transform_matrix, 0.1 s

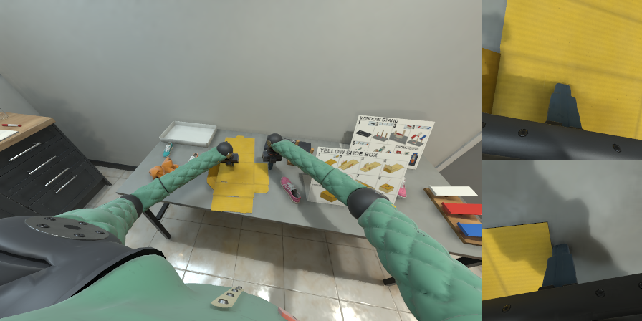R 862 108 812, -3 -1 -100, 41 -91 0, 0. L 795 345 818, 39 0 -92, 25 -96 11, 0. Base. Head 21 45. Camera 141 35 1577, 66 25 -71, 36 -93 0
right matrix: 0.914 0.405 -0.034 0.862 0.405 -0.914 -0.012 0.108 -0.036 -0.003 -0.999 0.812; gripper: 0.000
left matrix: 0.885 0.251 0.393 0.795 0.272 -0.962 0.001 0.345 0.378 0.106 -0.920 0.818; gripper: 0.000
base: 0.000 0.000 0.000
head: 0.365 0.777

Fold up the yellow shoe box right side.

right matrix: 0.913 0.405 -0.035 0.860 0.405 -0.914 -0.012 0.114 -0.037 -0.003 -0.999 0.811
left matrix: 0.887 0.251 0.389 0.793 0.271 -0.963 0.002 0.344 0.374 0.104 -0.921 0.813
head: 0.364 0.776
